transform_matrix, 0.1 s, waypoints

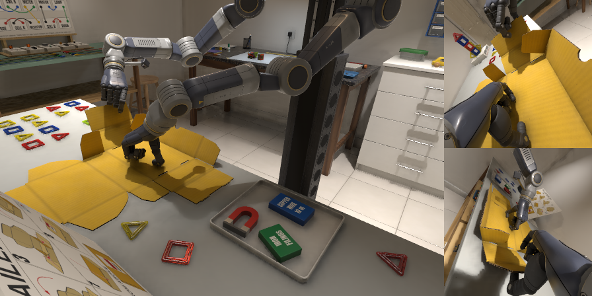R 575 -318 878, 27 12 -96, 35 91 21, 30, tips 16 16 107, 16 78 108, 6 44 74, -10 40 66, -22 39 60. L 618 -112 799, 1 0 -100, -34 94 0, 30, tips 16 -16 107, 16 -78 107, 6 -44 74, -10 -41 66, -22 -39 60. Base. Camera 961 498 1209, -65 -60 -47, -69 72 3
right matrix: -0.899 0.346 0.269 0.575 0.387 0.915 0.117 -0.318 -0.206 0.210 -0.956 0.878; gripper: 0.030; thumb: 0.016 0.016 0.107; index: 0.016 0.078 0.108; middle: 0.006 0.044 0.074; ring: -0.010 0.040 0.066; little: -0.022 0.039 0.060
left matrix: -0.941 -0.338 0.009 0.618 -0.338 0.941 0.003 -0.112 -0.010 -0.001 -1.000 0.799; gripper: 0.030; thumb: 0.016 -0.016 0.107; index: 0.016 -0.078 0.107; middle: 0.006 -0.044 0.074; ring: -0.010 -0.041 0.066; little: -0.022 -0.039 0.060
base: 0.000 0.000 0.000

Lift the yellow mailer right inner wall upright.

right matrix: -0.895 0.342 0.287 0.576 0.399 0.901 0.171 -0.262 -0.200 0.268 -0.942 0.908; gripper: 0.029; thumb: 0.017 0.017 0.107; little: -0.021 0.039 0.059
left matrix: -0.943 -0.333 -0.003 0.611 -0.333 0.943 0.013 -0.108 -0.002 0.013 -1.000 0.783; gripper: 0.029; thumb: 0.017 -0.015 0.106; index: 0.016 -0.076 0.109; ring: -0.010 -0.040 0.066; little: -0.021 -0.039 0.059
